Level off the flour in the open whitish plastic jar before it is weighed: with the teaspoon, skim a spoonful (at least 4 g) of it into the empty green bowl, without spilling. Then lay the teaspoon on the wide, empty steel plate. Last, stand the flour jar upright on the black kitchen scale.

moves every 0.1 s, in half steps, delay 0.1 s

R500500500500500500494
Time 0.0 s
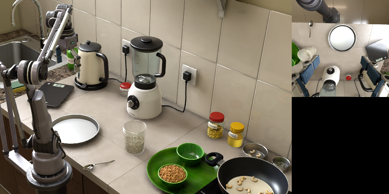C531 R429697629501600501427500569106

R506508492499502502500
R515522481496504503481
R526542464495508504500
R538562450494510508481
R547574437491512509500
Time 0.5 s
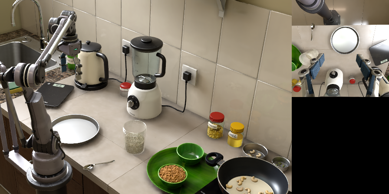C531 R434705622497600497431500572077

R550580431491514509479
R553582431490516510500
R553582431490516510481
R553582431490514510500
R552584432490514510488
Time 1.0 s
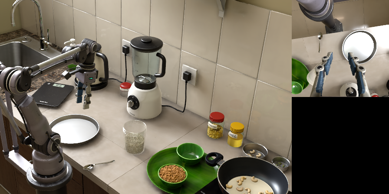C531 R448728602485598490442499581042

R548582439490512510500
R542578446493510510490
R537576452493510510500
R533576459490508510500
R530576464490506510500
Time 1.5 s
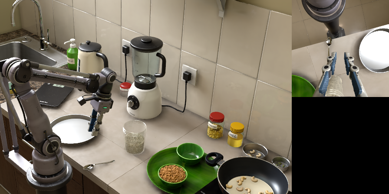C531 R458748589474596486450499587022

R527574467492506511500
R522566471492504511500
R518552478494502508500
R512532486497502505500
R506512494
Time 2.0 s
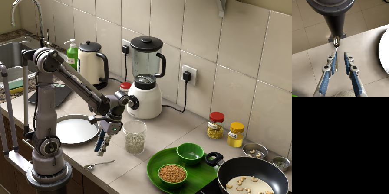C531 R464765581464591482454500589022

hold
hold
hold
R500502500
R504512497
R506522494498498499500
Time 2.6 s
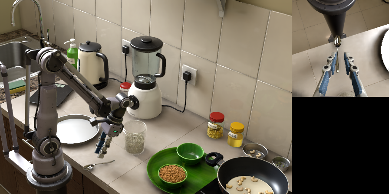C531 R464766580464591482454500589022

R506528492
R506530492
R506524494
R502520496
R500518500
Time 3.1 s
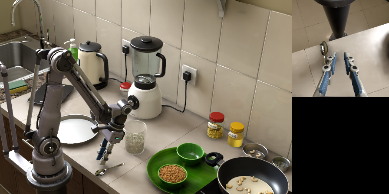C531 R466774578464591481453500588022

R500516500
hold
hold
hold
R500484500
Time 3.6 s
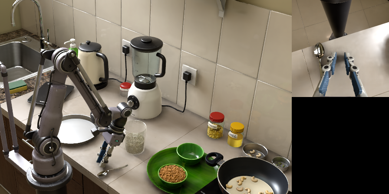C531 R466776578464591480453500588022

R503466499
R510452494501496498500
R524450485501492498500
R544468473500488500500
R558492467500484500500
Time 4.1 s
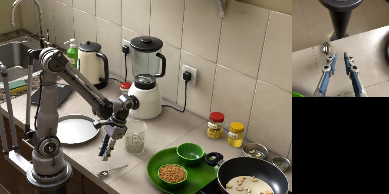C531 R470766576466592480450500586022

R554502470500486500500
R539502478500490500500
R520502488500494500500
hold
hold
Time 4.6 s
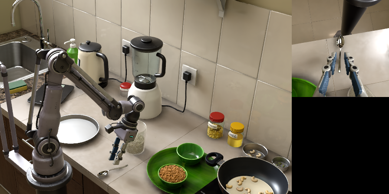C531 R480766570467591477442500581022

R500500500
R500502500
R502512501
R502522501500502500500
R502528501500504500500
R503528499498504499500
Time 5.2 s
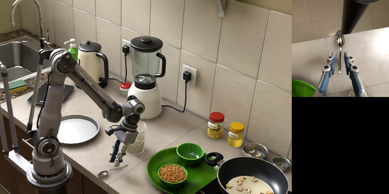C531 R480769570467592477443500582022

R503526499
R502520501
R502516501
R502516501
R500510500
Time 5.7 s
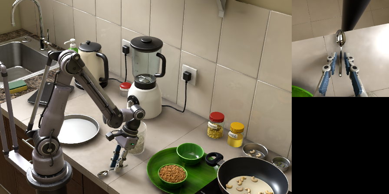C531 R480775570467591477444501583022

hold
hold
R499500502
R499500502500500500478
hold
hold
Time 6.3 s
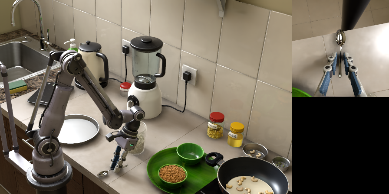C531 R480776570467591477444501583009

hold
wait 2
R499482502
R499460502500502500500
R499436502503506499500
R500422500505510496500
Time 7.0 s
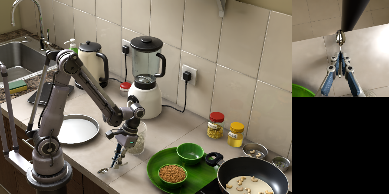C531 R480772571467592477444501583005

R496414498506516489500
R496410495508522486500
R495410493508526484500
R494410494508530481500
R496412498506534480500
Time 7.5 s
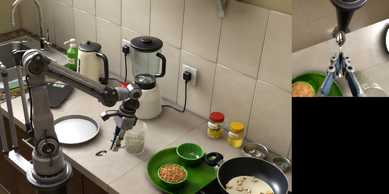C531 R480748570474596488459500591005

R503414504507538479500
R515424524505552478500
R528438542501566476500
R541468560500572479500
R546494572499574481500
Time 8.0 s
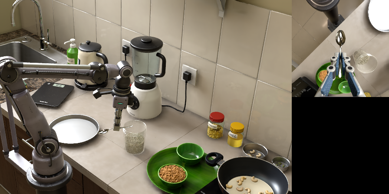C531 R483727574491600499501501600005

R550510576495574484500
R549516574494570486500
R547516570495564488500
R540514562496556491500
R531510548495544493500
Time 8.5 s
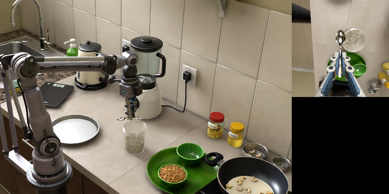C531 R496729594505600495562500578005

R522506532496530495500
R509504516499514497500
hold
R500500500
hold
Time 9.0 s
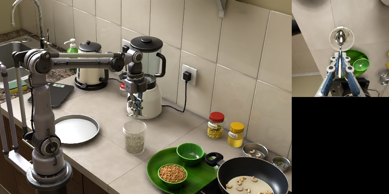C531 R500730601507599492579499561005

R501500498498500499500
R501504498491500495500
R503510499483500489500
R503516499475500482500
R503520499473500479500
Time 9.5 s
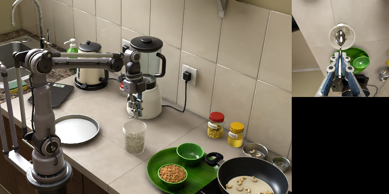C531 R501732601513598483579500561005

R502520501471500478500
R504522502471500478500
R504524502471500478500
R501526503471500478500
R500528504471502478500
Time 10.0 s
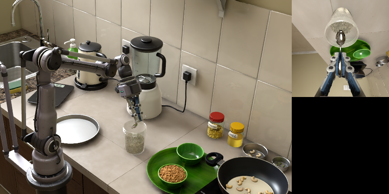C531 R502738601533585458579500561005

R499530506473502479500
R497534505475500482500
R497538505482500486500
R496542507489500492500
R496542507493500496500
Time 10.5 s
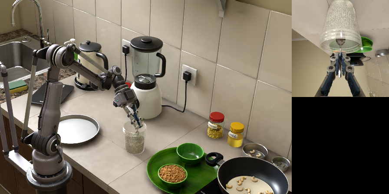C531 R501749603546566440579500561005

R494536508502500501500
R493530510511500508500
R492522511521500516500
R491514513527500521500
R492504511531500523500
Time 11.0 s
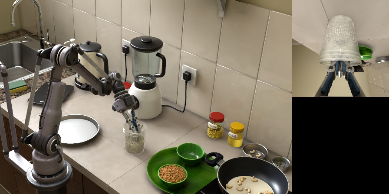C531 R499756606539576449579500561005

R494494506529500522500
R502482496525500520500
R507474490523500517500
R509474487525500518500
R511476483525500520500
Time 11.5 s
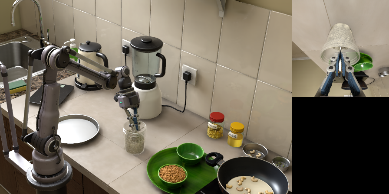C531 R499752605525591467579500561005

R513478484527500521500
R512478486529500522500
R512480486529500522500
R512484486529500522500
R510490485529500522500
